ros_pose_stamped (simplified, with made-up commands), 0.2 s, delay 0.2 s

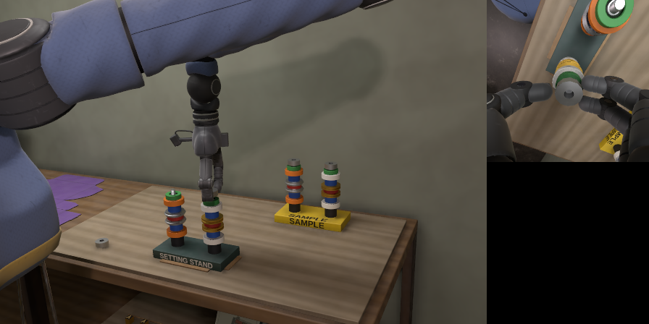R 542 -285 187, -1 0 -100, 94 34 -1, 35, tips 0 -32 159, 15 26 160, -15 26 159. Base. Camera -484 -818 612, 88 38 -29, 38 -92 -5
pose: {position: {x: 0.5417, y: -0.2848, z: 0.1867}, orientation: {x: -0.574, y: -0.819, z: 0.001, w: 0.004}}
gripper: {position: 0.0351}
thumb: {thumb_x: 0.0000, thumb_y: -0.0315, thumb_z: 0.1590}
index: {index_x: 0.0152, index_y: 0.0263, index_z: 0.1596}
middle: {middle_x: -0.0152, middle_y: 0.0258, middle_z: 0.1594}
base: {forward: 0.0000, left: 0.0000, turn_left: 0.000}

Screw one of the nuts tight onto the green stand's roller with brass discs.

pose: {position: {x: 0.5434, y: -0.2863, z: 0.1875}, orientation: {x: -0.242, y: -0.970, z: 0.001, w: 0.005}}
gripper: {position: 0.0361}
thumb: {thumb_x: 0.0000, thumb_y: -0.0305, thumb_z: 0.1590}
index: {index_x: 0.0152, index_y: 0.0282, index_z: 0.1597}
middle: {middle_x: -0.0152, middle_y: 0.0278, middle_z: 0.1604}
base: {forward: -0.0001, left: 0.0000, turn_left: 0.000}
